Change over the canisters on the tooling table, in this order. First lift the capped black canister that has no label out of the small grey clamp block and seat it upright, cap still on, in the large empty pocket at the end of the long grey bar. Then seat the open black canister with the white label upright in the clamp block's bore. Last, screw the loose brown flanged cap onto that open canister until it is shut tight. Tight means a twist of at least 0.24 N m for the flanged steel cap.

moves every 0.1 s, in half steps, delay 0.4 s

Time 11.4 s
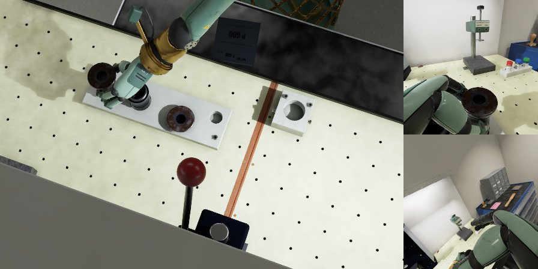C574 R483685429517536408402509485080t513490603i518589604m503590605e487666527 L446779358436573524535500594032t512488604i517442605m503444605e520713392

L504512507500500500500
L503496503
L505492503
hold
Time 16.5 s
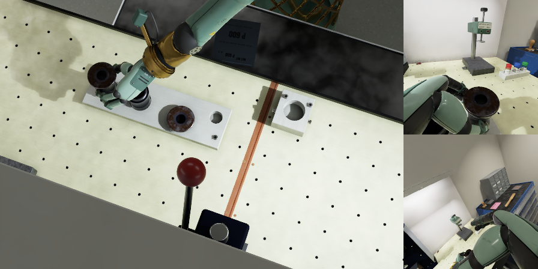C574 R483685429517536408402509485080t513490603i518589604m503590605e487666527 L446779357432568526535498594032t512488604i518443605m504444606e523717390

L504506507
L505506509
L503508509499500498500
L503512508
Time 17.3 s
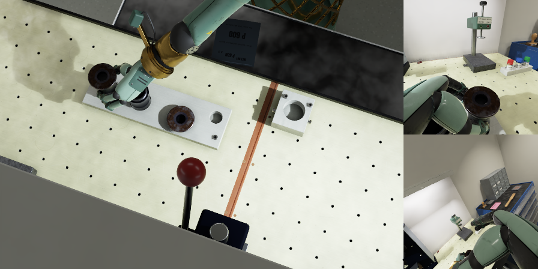C574 R483685429517536408402509485080t513490603i518589604m503590605e487666526 L447780357436572526534496594032t513488604i519443605m504444605e522718391

hold
hold
L504492507500500500500
L503488509
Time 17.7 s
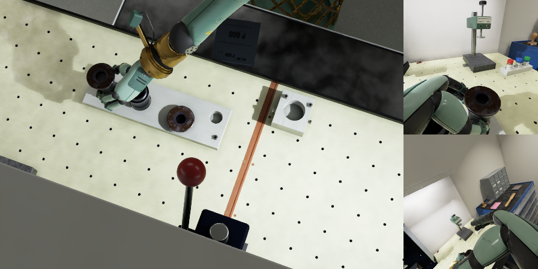C574 R482686428518536408402509485080t513490603i518589604m503590605e487666526 L446780357436572527534496594032t514488605i518443605m504444605e522717391

L503488509t501480496
L503490509
hold
hold
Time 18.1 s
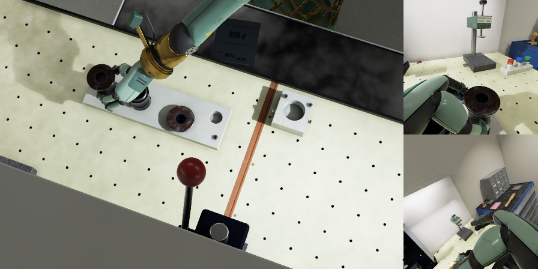C574 R483685428517536408402509485080t513490603i518589604m503590605e487666527 L447780357436572527534496594032t515488605i518443605m504444605e522716391

L504494507
hold
hold
L505494509501500497500
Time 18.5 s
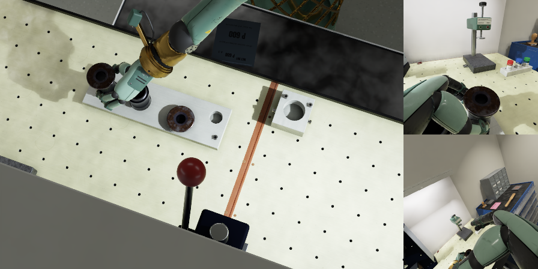C574 R483685429517536408402509485080t513490603i518589604m503590605e487666527 L446779357436572527534496594032t514488604i518443605m504444605e522716391

L508494510
L508498510
L505504509
L505506509
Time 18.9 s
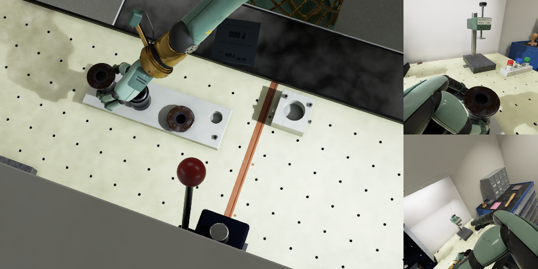C574 R483685429517536408402509485080t513490603i518589604m503590605e487666527 L447779357436572527534496594032t514488604i518443605m504444605e522715391

L505506509
L504508507
L504510507501500497500
L504496505500500500500
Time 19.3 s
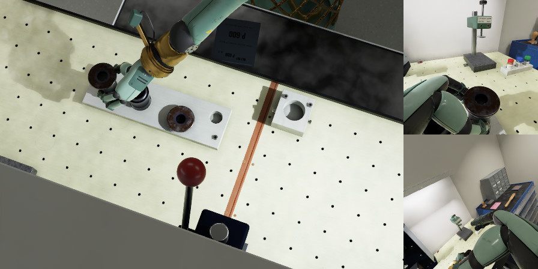C574 R483685429517536408402509485080t513490603i518589604m503590605e487666527 L447780357437573527534495594032t513488604i518443605m504444605e522716391

L504494505500500500500t499481496
hold
hold
hold
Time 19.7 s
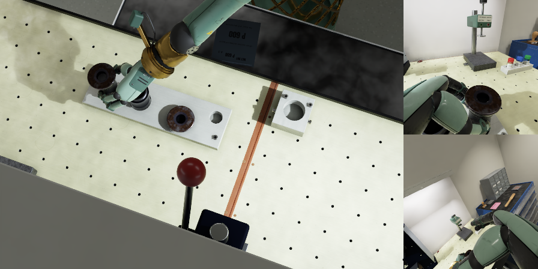C574 R483685429517536408402509485080t513490603i518589604m503590605e487666526 L447781357437572527534495594032t515488604i519442605m504444605e522718390

L503498508
hold
L504496507499500498500
L504492507
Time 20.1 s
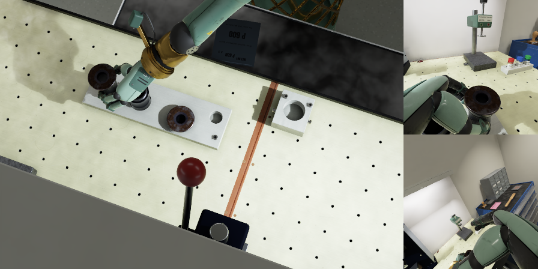C574 R483685429518536408402509485080t513490603i518589604m503590605e487666526 L447780357437572527534495594032t514488604i518442605m504444605e522717390

L503490508
L503488508
hold
hold
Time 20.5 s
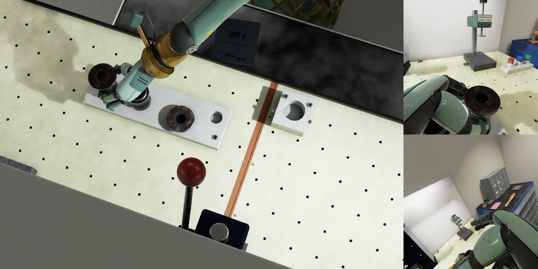C574 R483685429517536408402509485080t513490603i518589604m503590605e487666526 L447780357437573527534494594032t514487604i518442605m504444605e522716391

hold
hold
hold
L501496508502500499500
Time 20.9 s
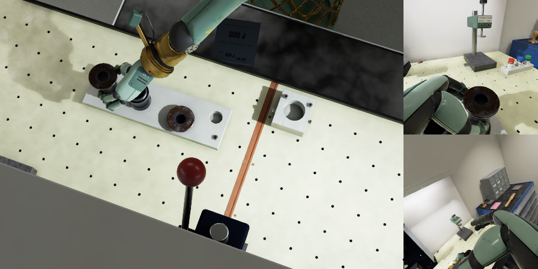C574 R483685428518536408402509485080t513490603i518589604m503590605e487666527 L447780357437573527534494594032t512487604i518442605m504443605e522715391

L499494509504500499500
L501498508504500499500t504481497i498513497m500506498
L503502509
L503504509
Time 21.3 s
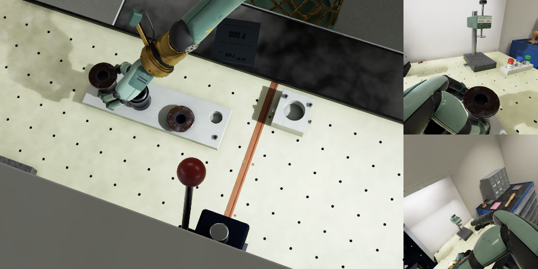C574 R483685429517536408402509485080t513490603i518589604m503590605e487666527 L447779357438573528534494594032t512487604i518442605m504443605e522715391

L503506509
L505506509
L505504509
L503504508
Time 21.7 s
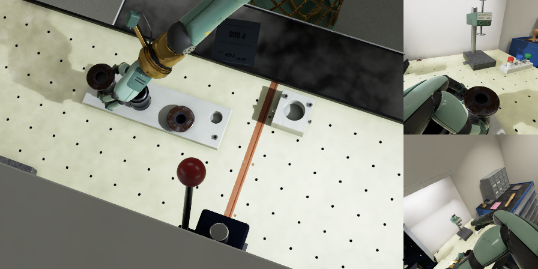C574 R483685429517536408402509485080t513490603i518589604m503590605e487666527 L446781358438573529534492594032t513487605i517442606m503443605e522717390

L503504508
L505502509
Lt501481496i500514496
hold
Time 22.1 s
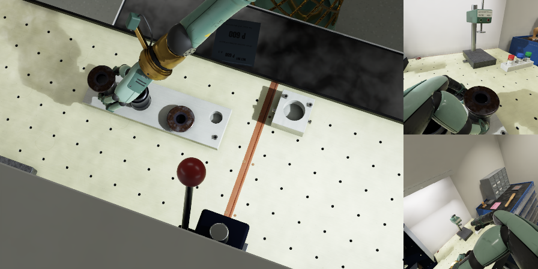C574 R483685429517536408402509485080t513490603i518589604m503590605e487666527 L446783357438573529534492594032t513487605i517442606m503443605e522719391

hold
L504496505500500500500
hold
hold
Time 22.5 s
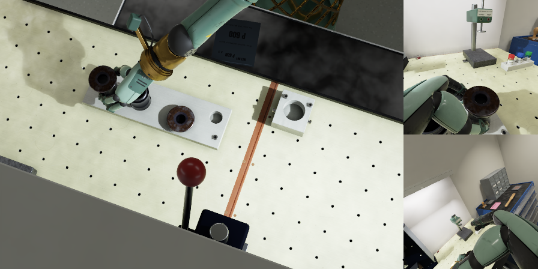C574 R483685429517536408402509485080t513490603i518589604m503590605e487666526 L447783358438573529534492594032t513487605i517442606m503444605e522721391

hold
L503498508t501483497i500512497
Lt500492499i500506499m500502499
Lt500501500i500499500m500499500
Lt500502500i500498500m500498500
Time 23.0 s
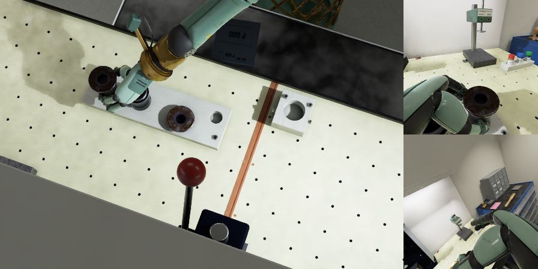C574 R483685429517536408402509485080t513490603i518589604m503590605e487666526 L447783357438573529534492594032t513487605i517442606m503444605e523721390

Lt500502500i500497500m500497500
Lt500503500i500496500m500496500
Lt501508499i500488499m500487500
Lt500512499i500484499m500482500
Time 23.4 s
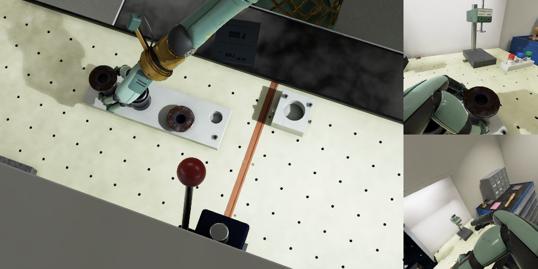C574 R483685429517536408402509485080t513490603i518589604m503590605e487666526 L447783357438573529534492594035t512489605i517441606m503443605e523721391

Lt500507500i500487500m500486500
Lt500502500
hold
L512488504t500498500
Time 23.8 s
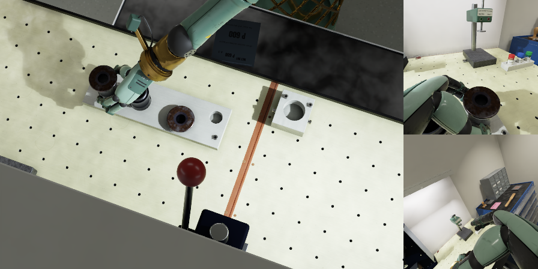C574 R483685429518536408402509485080t513490603i518589604m503590605e487666526 L446783357438573529534492594055t513497604i517429605m503430605e523721390

L525476498
L534464495500498500500
L540456495498494501500
L538460506499488503500
